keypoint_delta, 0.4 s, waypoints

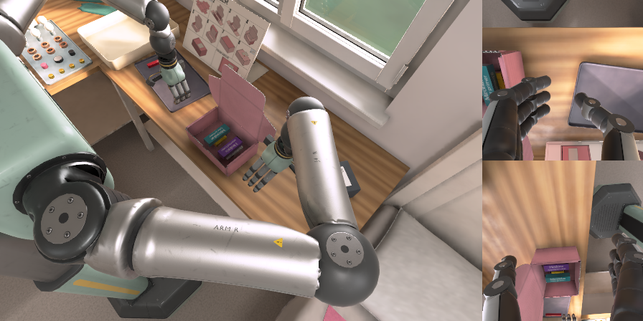R 104 715 375, -16 98 14, -72 -2 -69, 126, tips 0 -76 145, 23 74 147, 0 74 147, -23 74 147. L -224 777 721, 1 100 0, -64 0 77, 33, tips 0 26 145, 23 -25 146, 0 -25 146, -23 -25 147. Base. Camera 1696, 3 87 49, 100 -3 0

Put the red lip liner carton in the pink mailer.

R500500500t500500500i500500500m500500500r500499500 L437506629497499506500500497t500501500i500500500r500500500 B500500500
